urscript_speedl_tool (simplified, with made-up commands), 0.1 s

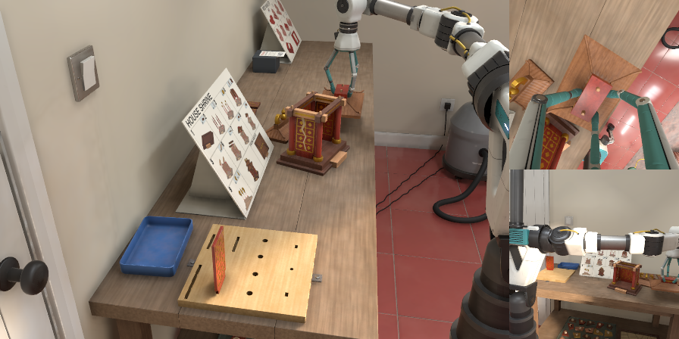R 301 612 1656, 1 100 0, 97 -1 -24, 52, tips 0 -34 202, 24 18 203, -27 18 202. Base. Camera 724, -1 49 87, 100 2 0

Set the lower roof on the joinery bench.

speedl(in_tool([-0.001, -0.003, 0.149, 0.03, 0.02, -0.10]), a=5)
rq_move(202)
set_thumb([0.000, 0.000, 0.000])
set_index([0.000, 0.000, 0.000])
set_middle([0.000, 0.000, 0.000])
set_base([0.000, 0.000, 0.00])
